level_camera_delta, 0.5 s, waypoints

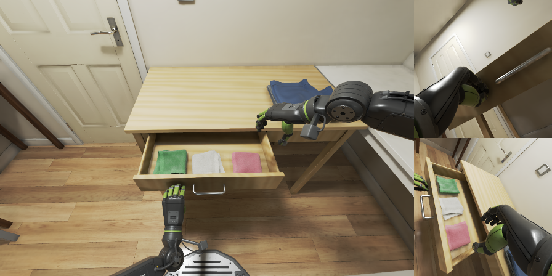R 201 399 366, 0 99 10, -71 -7 70, 60, tips 15 9 124, 21 84 125, 4 84 125, -12 85 122, -27 87 109. L -98 636 291, 1 41 91, 1 91 -41, 0, tips 14 -42 123, 21 -50 125, 4 -51 125, -13 -51 122, -28 -53 109. Base. Head 0 49. Camera 1347, 0 75 66, 100 0 0

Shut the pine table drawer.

R500500501500500500501t500500500i500500500m500500500r500500500l500500500 L499501539500500500501t501497499i500499500m500500500r500500500l501500500 B500500500 E500500
